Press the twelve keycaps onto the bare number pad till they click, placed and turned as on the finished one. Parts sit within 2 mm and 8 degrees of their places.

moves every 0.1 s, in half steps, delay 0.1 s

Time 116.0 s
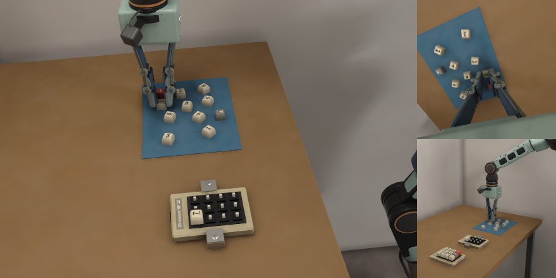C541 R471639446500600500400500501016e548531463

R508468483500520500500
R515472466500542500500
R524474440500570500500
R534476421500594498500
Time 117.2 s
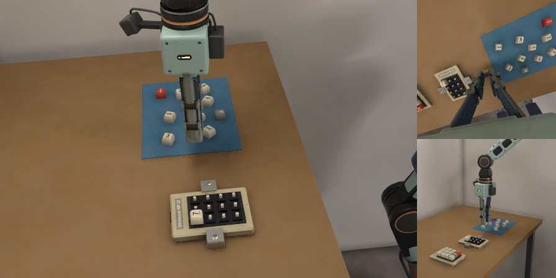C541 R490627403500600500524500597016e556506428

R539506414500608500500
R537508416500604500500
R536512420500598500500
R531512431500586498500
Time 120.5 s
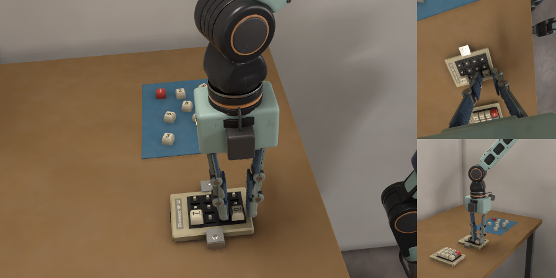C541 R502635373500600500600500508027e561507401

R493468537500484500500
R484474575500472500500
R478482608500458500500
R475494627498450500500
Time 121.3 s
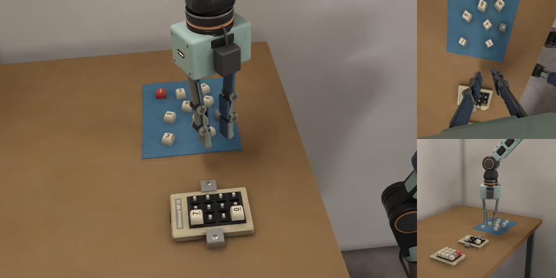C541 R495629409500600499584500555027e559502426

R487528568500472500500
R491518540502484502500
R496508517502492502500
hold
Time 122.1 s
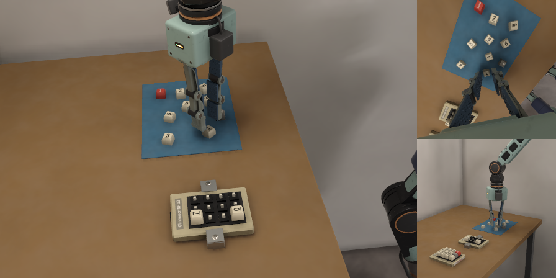C541 R492636425500600500569500573026e555507436

R500512500500502500489
R500506500
hold
R500502500
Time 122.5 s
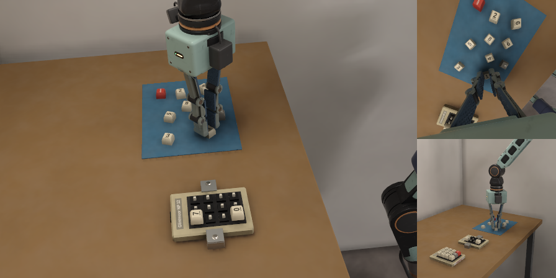C541 R492639425500600500569500572015e553509436

R500500500
R500488500500500500496e507494507
R499472496500498500500e513484506
R503462475500488500500e515480494
R505460445500474500500e513480480
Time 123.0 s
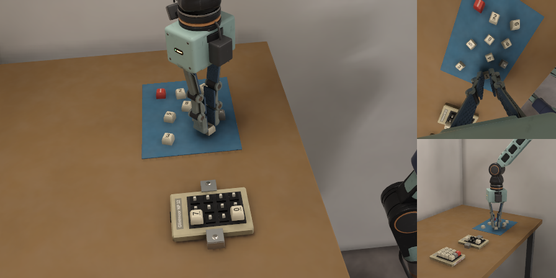C541 R492637425500600500569500573015e555507436

R507464406502458500500e512484466
R510466380500446500500
R512478365500438500500
R512492367500438500500
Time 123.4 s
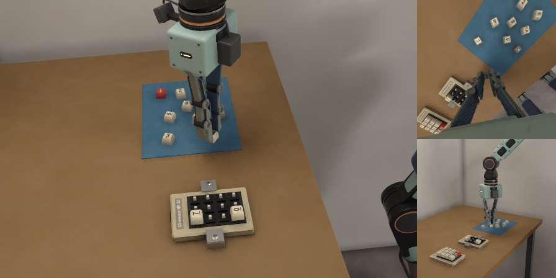C541 R493628407500600500545500589015e557504430

R509506376500442500500
R509514392498450500500
R507514420498464500500
R505512447498476500500
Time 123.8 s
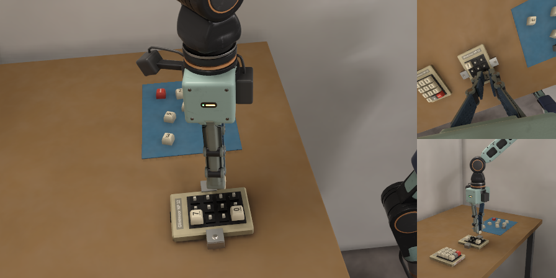C541 R496629378500600501500499600015e555509417

R502508471498486500500
hold
R500500500
hold
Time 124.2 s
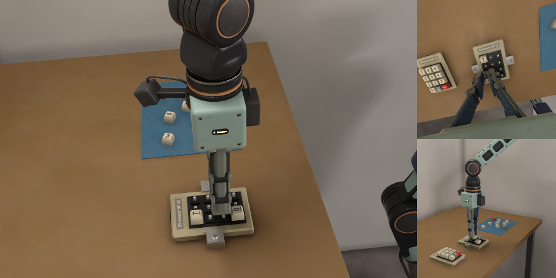C541 R497630373500600500491500600015e554510416

hold
R500508502500502500500
R498518502
R500522502
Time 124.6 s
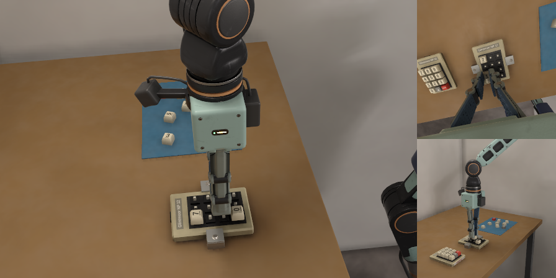C541 R497632373500600500492500600015e554511416

R500520500
R500520500
R500522500
R500528500
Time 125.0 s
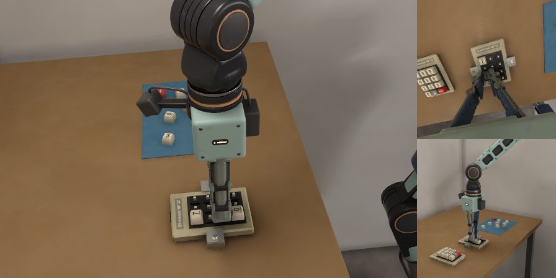C541 R496635373500600500492500600015e552513415

R500536500
hold
R500532500
R500518500
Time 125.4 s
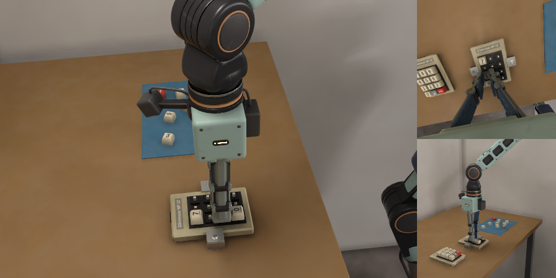C541 R497635373500600500492500600015e552513415

R500506500
R500502500
hold
hold
R498502500500500500512
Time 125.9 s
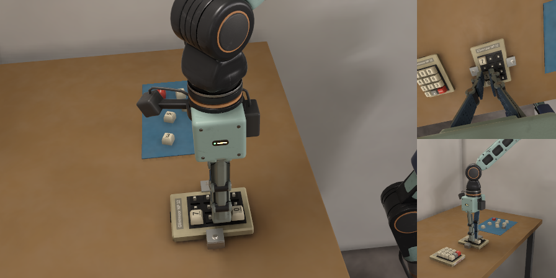C541 R497635373500600500492500600015e553513415

hold
hold
hold
R500492500
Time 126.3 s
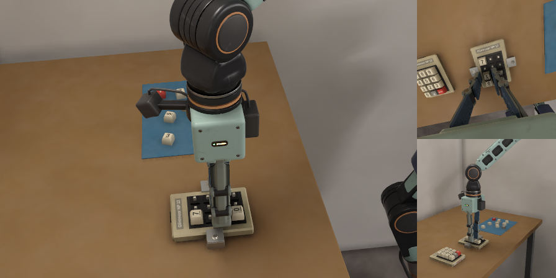C541 R496635373500600500492500600027e552513415

R500478500
R500468512500496500500
R497468535500486500500e505482534
R491476568500472500500
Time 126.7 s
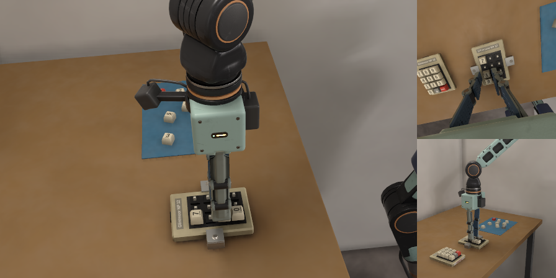C541 R496630375499600500490500599027e554509418

R485482599500460500500
R484490617500454500500
R483498625500450500500
R483508627500448500500
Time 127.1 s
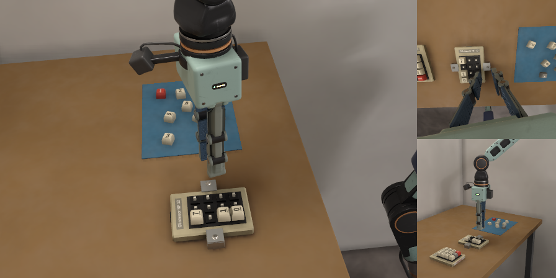C541 R494627393499600500465500594027e555507430

R485516623500448498500
R486524619500452500500
R487528609500456500500e500526573
R490526586502464500500e498526559
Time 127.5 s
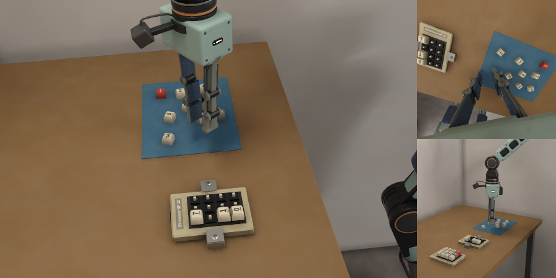C541 R490630420500600499433500574027e555509448

R490520562502474500500
R493514535500484502500
R498508516
hold
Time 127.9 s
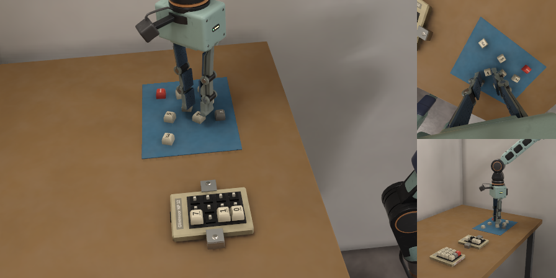C541 R488635435500600500419500559027e555513458

hold
hold
R500512500502500500496
R502522500
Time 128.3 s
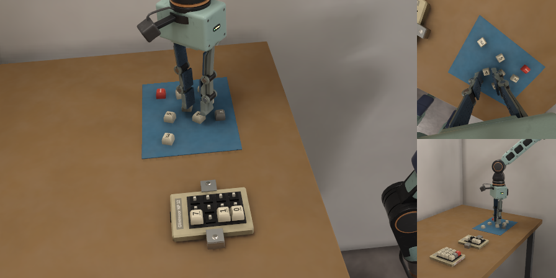C541 R488635435500600500419500558027e555513458

R502522500
R500514500500502500489
hold
hold
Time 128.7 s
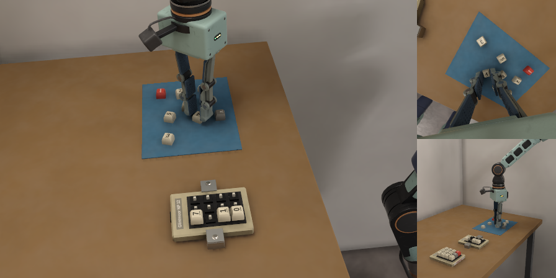C541 R488639435500600501419500559017e553515457

hold
R500498500
R500486500500500500497
R501472496
R503464477500508500500
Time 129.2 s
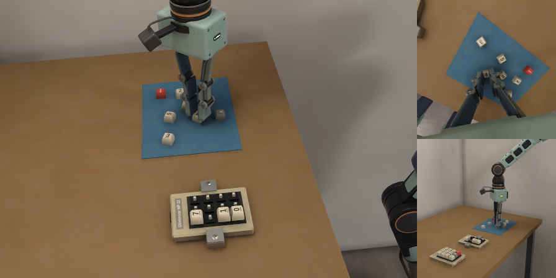C541 R488638435500600501419500559014e554515457

R503464451500520500500
R504468415500534498500
R507470386500544498500
R507478376500548500500
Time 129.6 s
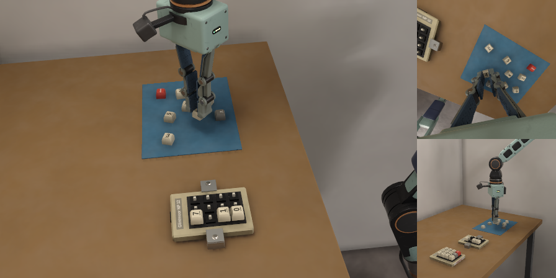C541 R489630425500600500429500570014e555510450

R507484374500550500500e493496422
R507494376500550500500e491506422
R508504380500548500500e491512420
R507510388500546500500e491516422
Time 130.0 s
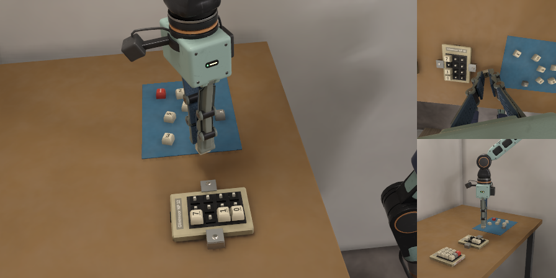C541 R491627397500600500459500591014e554508433

R508514396500542500500e492520428
R506514423500532500500
R503512449498522500500
R501506476
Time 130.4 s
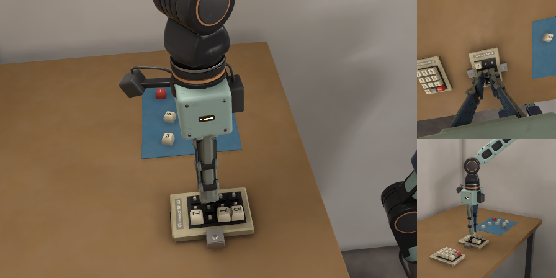C541 R492629376500600501487499599014e552512418

hold
R500500500500500500500
hold
hold
